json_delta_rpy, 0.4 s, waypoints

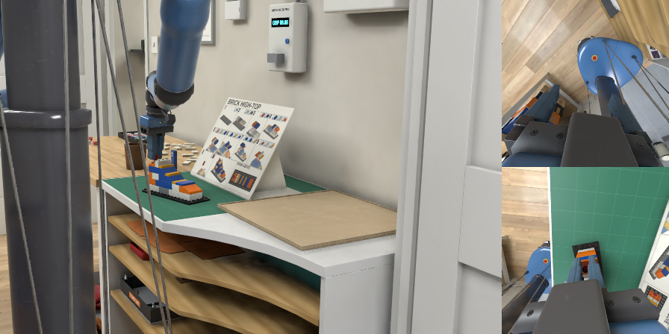R 563 147 114, 5 12 -99, 91 -41 0, 14. L 134 225 100, -9 -1 -100, 0 -100 1, 94. Base. Camera -1097 -796 451, 92 35 -19, 36 -93 1

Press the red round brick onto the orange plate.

{"right": {"position": {"x": 0.1, "y": 0.1, "z": -8.4}, "grip": 0.06}, "left": {"position": {"x": 0.3, "y": 0.1, "z": 0.0}}, "base": {"forward": -0.1, "left": 0.0, "turn_left": 0.0}}
